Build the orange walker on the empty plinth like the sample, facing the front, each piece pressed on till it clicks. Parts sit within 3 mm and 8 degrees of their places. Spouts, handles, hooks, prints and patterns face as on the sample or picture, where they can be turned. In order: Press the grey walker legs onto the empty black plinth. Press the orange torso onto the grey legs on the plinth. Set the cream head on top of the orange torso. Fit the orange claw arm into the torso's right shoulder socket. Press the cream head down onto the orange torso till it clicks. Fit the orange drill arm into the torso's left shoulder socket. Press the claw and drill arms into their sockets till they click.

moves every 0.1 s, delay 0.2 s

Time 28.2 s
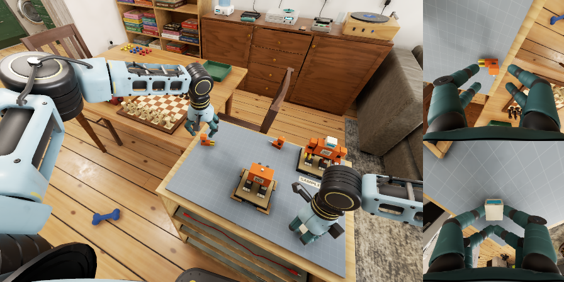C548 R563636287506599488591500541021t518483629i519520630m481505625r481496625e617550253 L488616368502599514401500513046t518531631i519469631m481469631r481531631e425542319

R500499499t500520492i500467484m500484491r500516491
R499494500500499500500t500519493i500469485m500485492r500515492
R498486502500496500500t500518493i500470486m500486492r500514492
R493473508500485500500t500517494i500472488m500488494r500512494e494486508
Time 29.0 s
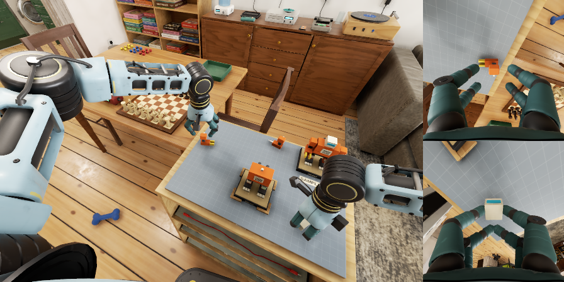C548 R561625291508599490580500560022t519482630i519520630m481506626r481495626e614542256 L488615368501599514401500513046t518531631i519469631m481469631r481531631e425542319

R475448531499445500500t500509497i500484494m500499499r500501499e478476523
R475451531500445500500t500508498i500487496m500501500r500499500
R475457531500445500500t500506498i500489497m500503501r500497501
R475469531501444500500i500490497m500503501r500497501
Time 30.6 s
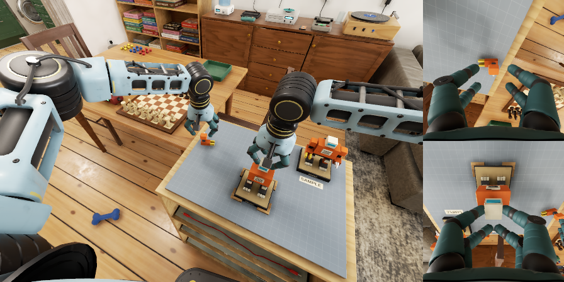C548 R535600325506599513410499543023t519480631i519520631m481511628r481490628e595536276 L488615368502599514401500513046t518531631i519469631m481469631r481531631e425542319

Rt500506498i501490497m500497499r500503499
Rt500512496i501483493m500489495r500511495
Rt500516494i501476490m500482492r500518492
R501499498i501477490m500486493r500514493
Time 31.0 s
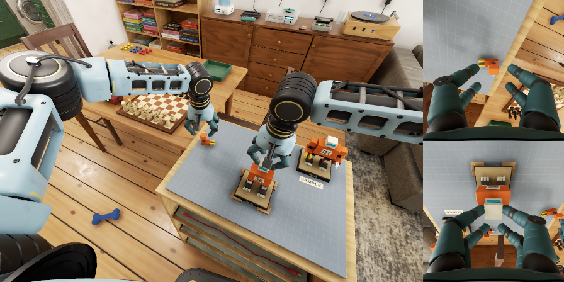C548 R535601325506599513410499543024t519480631i519520631m481515630r481486629e595536276 L488615368502599514401500513046t518531631i519469631m481469631r481531631e425542319

Rt500515495i501478491m500492497r500508497
R501499499t500512497i501482494m500496499r500503499
Rt500510497i501484495m500499500r500501500
Rt500508498i501487496m500502501r500498501
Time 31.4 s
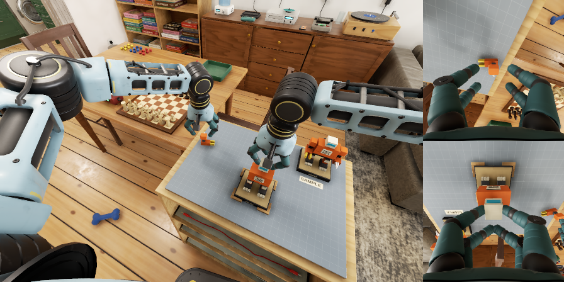C548 R535600325505599513410499543022t519481630i519520630m481506626r481495626e595536275 L488615368502599514401500513046t518531631i519469631m481469631r481531631e425542319

Rt500506499i501490497m500504502r500496502
Rt500504499i501493498m500507502r500493502 L500502498
R499500498t500503499i501494498m500507502r500493502 L500506498
R499501498500499500500t500503499i501495499m500506502r500494502 L500515498
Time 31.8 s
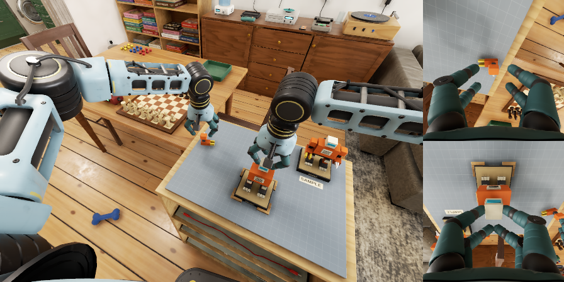C548 R535600325505599513410499543023t519481631i519520631m481509628r481492628e595536275 L488615368502599514401500513046t518531631i519469631m481469631r481531631e425542319

R498501497501499500500i501496499m500504501 L499524498
R499502498501499500500t500505499i501492498m500499500r500501500 L499528498t500488500i500511500m500512500r500488500
R499503498t500508497i501488496m500494498r500506498 L500527498
R500505498i501487496 L500521498t500489500i500511500m500511500r500489500
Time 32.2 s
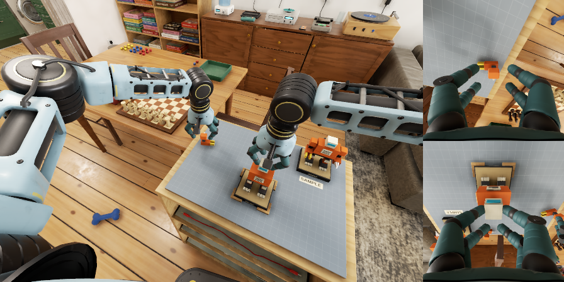C548 R535601325505599513409499542024t519480631i519521631m481515630r481486630e595536276 L488620368501599514401500513046t518531631i519469631m481469631r481531631e426544319

R500507498t500507498i501489497m500496499r500504499 L500513499t500494498i500509498m500509497r500491497
R500507499t500505499i501491497m500501500r500499500 L500506499t500480491i500529487m500529486r500470486
R500505499t500504499i501492498m500503501r500497501 Lt500470482i500543471m500544469r500455469
R500503499t500503499i501494498m500505501r500495501 Lt500473483i500539471m500545467r500455466
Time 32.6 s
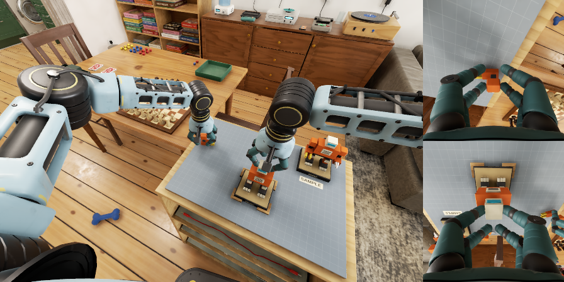C548 R535603325505599514409499542023t519481631i519521631m481510628r481491628e595537276 L488629368502599514401500513019t518517630i519482630m481481630r481519631e427548320

R500501499i501495499m500505502r500495502 Lt500512506i500485507m500500502r500500501
Ri501494498m500503501r500497501 Lt500513506
Rt500506498i501490497m500497499r500503499 Li500484506
Rt500510497i501484494m500491496r500509496 Li500490503
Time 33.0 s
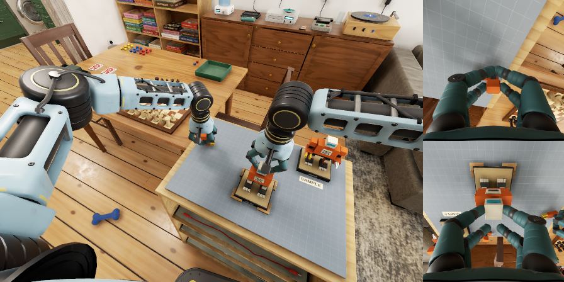C548 R535604325505599514409499542024t519481631i519521631m481514629r481487629e595538276 L488629368502599514401500513000t518507626i519496624m481482630r481518630e427548320

Rt500512496i501481493m500488495r500512495 Li500496501m500503500
Ri501482494m500491497 Lr500497500
Rt500508498i501487496m500497499r500503499 Lm500503499
Rt500503500i500496499m500501501r500499501 Li500501500m500504499r500496500
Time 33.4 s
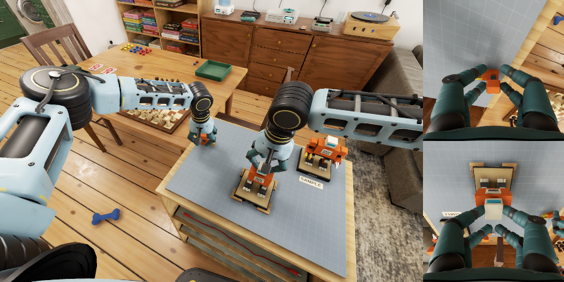C548 R535604325505599514409499542023t519481631i519520631m481508627r481492627e595538276 L488629368502599514401500513021t518519631i519481631m481480632r481520632e427548320

Rt500499500i500501500m500504501r500496501 Lt500499500m500504498r500496499
Rt500497500i500503500m500506501r500494501
Rt500495500i500505500m500507501r500493501 Lm500504498r500495498
R500499499t500489500i500511500m500515503r500484503 Lm500505498
R500497499t500492500i500508500m500515503r500484503
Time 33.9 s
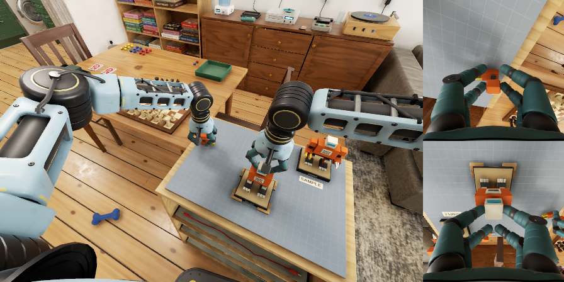C548 R535604325505599514409499542027t519479631i519523631m481511628r481490628e595538276 L488629368502599514401500513020t518518631i519482631m481480632r481519632e427548320

R500492500499501500500i500504500m500513502r500486502 Lm500506498
R501488500t500505500i500495500m500498501r500502501
R501488500t500505500i500495500m500497501r500503501 Lr500494498
R501490500t500505500i500495500 Lm500506498
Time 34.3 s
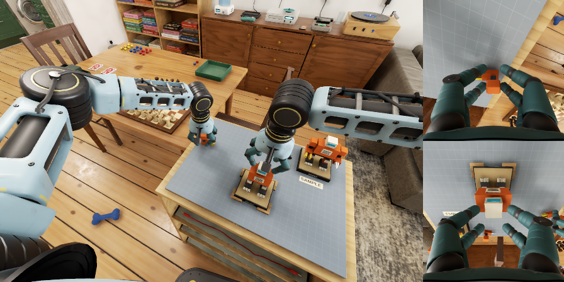C548 R535602325505599513410499543043t519470631i519530631m481525630r481474630e595537276 L488629368502599514401500513020t518518631i519482631m481481631r481519631e427548320

R500494500500501500500t500505500i500495500m500496500r500504500
Rt500505500i500495500m500495500r500505500 Lm500507498
Rt500505500i500495500m500495500r500505500 Lr500493498
Rt500505500i500495500m500495500r500505500
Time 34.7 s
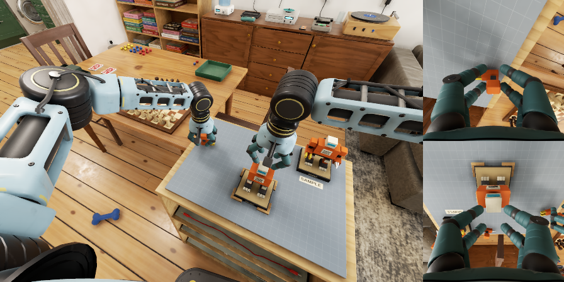C548 R535599325505599513410499544028t519478631i519523631m481519631r481480631e595536276 L488629368502599514401500513020t518518631i519482631m481481631r481519631e427548320

Rt500505500i500495500m500495500r500505500 Lm500508498
Rt500505500i500495500m500495500r500505500
Rt500505500i500495500m500495500r500505500
Rt500505500i500495500m500496500r500504500 Lm500508498r500492498
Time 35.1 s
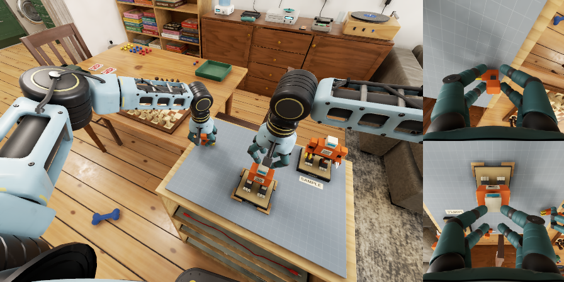C548 R535599325506599513410499544017t519484631i519518631m481514631r481486631e595536276 L488629368502599514401500513020t518518631i519482631m481481631r481519631e427548320

Rt500505500i500495500r500503500
R500500498i500495500 Lm500509498
R500503498t500503499i500495498m500494498r500505498
R500506499t500511495i500484493m500482492r500518492 Lr500491497
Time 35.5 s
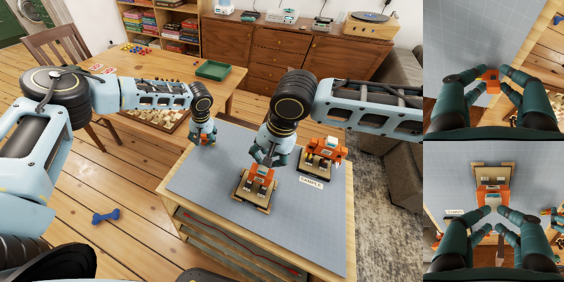C548 R535599325506599513410499544007t519489631i519513631m481510631r481490631e595536276 L488629368502599514401500513020t518518631i519482631m481481631r481519631e427548320

R500510499t500500501i500499500m500501500r500500501 Lm500509497
R500513499t500497502i500502502
R500515499m500504501r500497501
R500517500t500494503 Lr500490497
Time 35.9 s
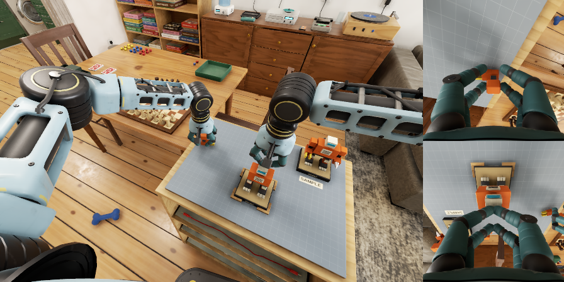C548 R535601326506599513410499544000t518494629i519507629m481508630r481492631e595537277 L488629368502599514401500513020t518518631i519482631m481481632r481519631e427549321

R500517499i500504503 Lm500510497
R500517499500500499500t500492503i500505503r500499500
Rt500492504 Lm500510496
Rt500498501i500499500m500494497r500507497 L500500500
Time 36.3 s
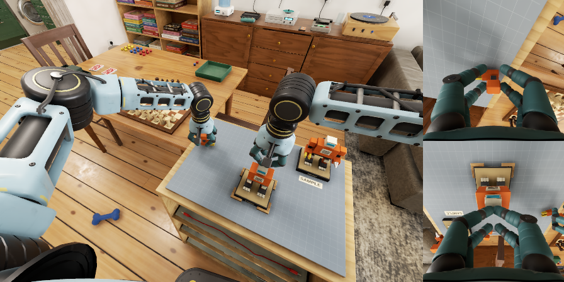C548 R535601326505599512410499544000t518494629i519507629m481510631r481491631e595538277 L488629369502599514401500513020t518518631i519482631m481481632r481519631e428549321

Rt500507498i500488495m500483492r500517492 Lr500489496
Rt500515493i500477487m500473484r500528483
Rt500522488i500468477m500466475r500534474 Lm500511496
Rt501522487i500468476m500466473r500534472
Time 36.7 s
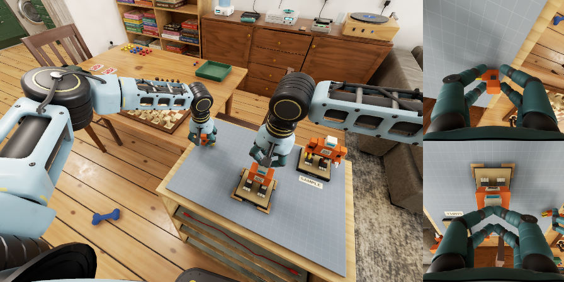C548 R535601326505599511410500544000t518494628i519505628m481505629r481495629e595538277 L488629368502599514401500513020t518518631i519482631m481481631r481519631e427549321

Ri500468476r500534472
L500499500
R500510500t501514493i500477486m500475483r500526482e498498501 L501494499500501500500r500488496
R500503500t500499501i500497499m500495497r500505496e499496500 L502486497500504500500
R501490501t500477504i500523504m500522502r500477502 L507473491500515500500m500512496
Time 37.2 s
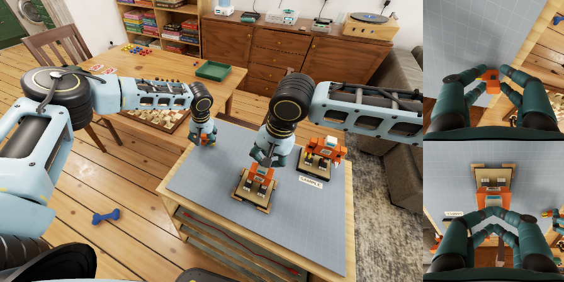C548 R535602326505599511410500544000t518495627i519504627m481505629r481495629e595538277 L488629368502599514401500513020t518518631i519482631m481481631r481519631e427549321

R503477504t500474504i500527504m500526502r500474502 L512461482500527500500
R511471513504501498500i500524503 L519455471500540500500e491479495
R520478524505502498500 L523455464499549500500e495481496
R530496539507503497500 L526466461499554500500m500513496e500488498
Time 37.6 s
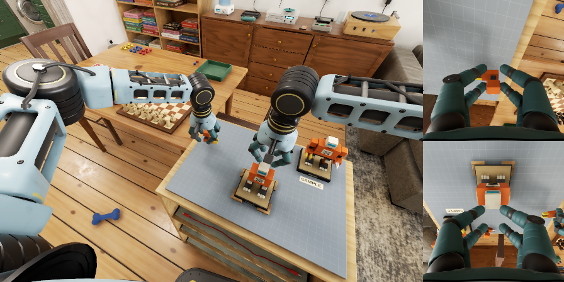C548 R537596327506599513410500544038t518472631i519526631m481526631r481474631e595535275 L492617362506599513409500541020t518518631i519482631m481481631r481519631e424543318

R537515550507504496500 L526479461499555501500e504495500
R541532556508505495500 L526491462500556501500r500487496e508500502
R542541556508505495500 L526497462500556500500e510503503
R541544554509504495500 L526499461500556500500e515504504
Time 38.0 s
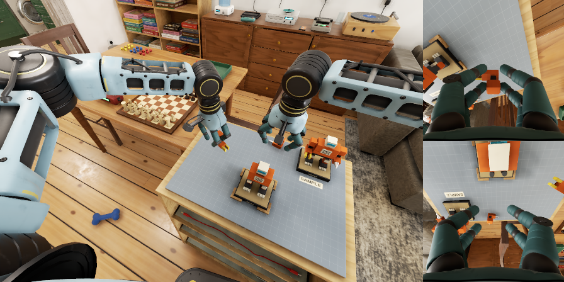C548 R548598344511597519412500548046t518469631i519531631m481531631r481469631e594537277 L501607349512599507455499589020t518518631i519482631m481481631r481519631e424539318

R537543548508504496500 L526500462500554500500e519506505
R528535537507503497500 L523505466500548500500m500514496e520508505
R519525524505502498500 L519509472499539500500e517508504
R510513512 L511512482499526500500
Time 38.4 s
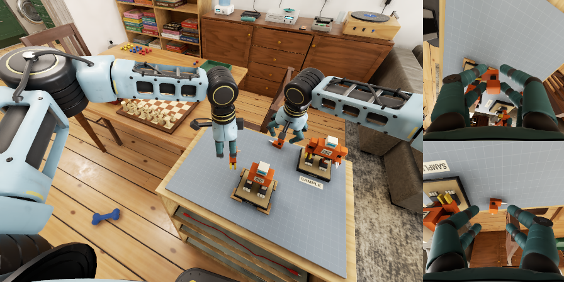C548 R562613362516595526415500553046t518469631i519531631m481531631r481469631e589546282 L511608335513599498520499598020t518518631i519482631m481481631r481519631e430541319

R503505504502500499500 L505512490500514500500m500514495r500486496
L501509496
hold
Lr500486495
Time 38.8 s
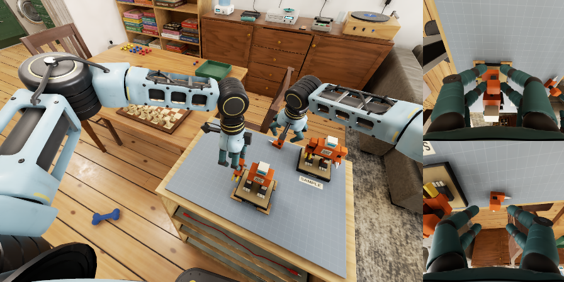C548 R564617366518594529415500553046t518469631i519531631m481531631r481469631e587548282 L514612331512599495543500590020t518518631i519482631m481482632r481519632e433543320

L500500499
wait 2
R499500498499501501500 L501500498500500499500m500515494r500485494
R498500498497503502500 L502500498
R497501498493505504500 L503500497500501499500
